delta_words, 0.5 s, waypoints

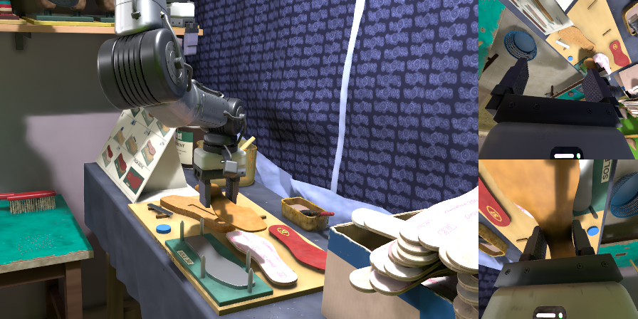R -26 382 1043, -1 100 0, -92 -1 -40, 46. L -156 105 1303, 0 100 0, 88 0 -48, 94. Camera 493, 1 27 96, 100 -5 0

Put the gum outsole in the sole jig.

R left 15 down 6 near 88 tipaway 0 close 3 L right 0 tipaway 0
